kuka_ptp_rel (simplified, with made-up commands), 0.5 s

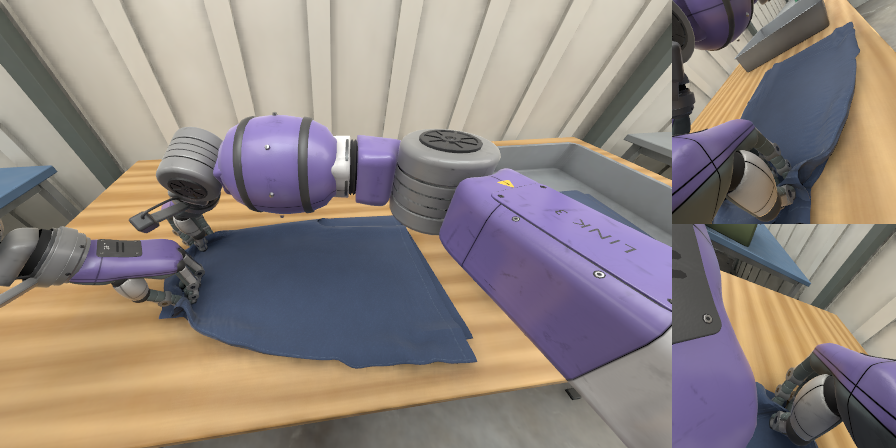R joints 123 -1 -90 77 -114 58 -143, 547 209 817, 0 0 -100, 66 75 0, 2, tips 17 39 124, 24 56 125, 5 56 124, -13 53 122. L joints 92 79 -57 128 97 -57 -20, 426 206 818, 1 -1 -100, -45 89 -1, 0, tips 16 -43 121, 23 -59 126, 3 -57 124, -13 -55 122. Torso joints 263. Base. Head -9 43. Camera 209 -13 1150, 72 -11 -68, -15 -99 0

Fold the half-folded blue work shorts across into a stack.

R: PTP_REL {A1 1.14, A2 -7.09, A3 0.84, A4 -8.36, A5 1.49, A6 0.55, A7 -1.60}
R: GRIP(0.1)
L: PTP_REL {A1 -0.22, A2 4.59, A3 1.95, A4 -3.26, A5 7.28, A6 -1.92, A7 -8.04}
L: SET_thumb({thumb_x 0.9, thumb_y -1.2, thumb_z -0.5})
L: SET_index({index_x -0.3, index_y 1.2, index_z -0.4})
L: SET_middle({middle_x 0.4, middle_y 1.3, middle_z 0.2})
L: SET_ring({ring_x 0.5, ring_y 1.5, ring_z 0.4})
